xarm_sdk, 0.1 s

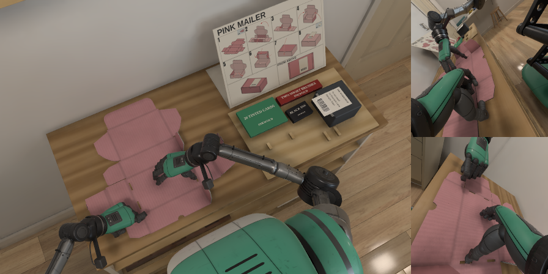R 465 -34 814, 2 3 -100, 34 94 3, 96, tips 15 -14 122, 21 105 124, 4 105 124, -12 107 122, -28 105 102. L 390 152 810, 2 -14 -99, -8 99 -14, 25, tips 16 -19 106, 17 -74 107, 6 -44 74, -10 -40 66, -21 -39 60. Base. Camera 38 93 2004, 39 -21 -90, -46 -89 1
right.set_servo_cartesian([464.5, -34.0, 814.1, 178.0, 0.6, 160.1])
right.set_gripper_position(850)
right.move_thumb(14.9, -13.8, 122.4)
right.move_index(21.2, 105.4, 123.9)
right.move_middle(4.3, 105.0, 124.4)
right.move_ring(-12.2, 107.2, 121.9)
right.move_little(-28.4, 104.7, 102.0)
left.set_servo_cartesian([389.7, 152.3, 810.2, -172.1, 0.7, -175.0])
left.set_gripper_position(219)
left.move_thumb(16.4, -19.3, 106.1)
left.move_index(16.5, -74.4, 107.5)
left.move_middle(6.3, -43.7, 74.0)
left.move_ring(-10.0, -40.2, 66.5)
left.move_little(-21.2, -39.4, 59.6)
base.move(0.0, 0.0, 0.0)

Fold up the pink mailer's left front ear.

right.set_servo_cartesian([463.8, -36.2, 798.2, 179.9, -0.3, 160.1])
right.move_thumb(15.7, -10.9, 123.4)
right.move_index(21.2, 105.5, 123.8)
right.move_middle(3.2, 109.2, 126.3)
right.move_ring(-12.2, 107.4, 121.8)
right.move_little(-28.4, 104.9, 102.3)
left.set_servo_cartesian([391.8, 152.6, 809.5, -172.1, 0.5, -175.0])
left.set_gripper_position(220)
left.move_thumb(16.3, -19.3, 106.1)
left.move_index(16.4, -74.2, 108.0)
left.move_middle(6.3, -43.6, 73.8)
left.move_ring(-10.3, -40.3, 65.9)
left.move_little(-20.9, -39.4, 59.6)
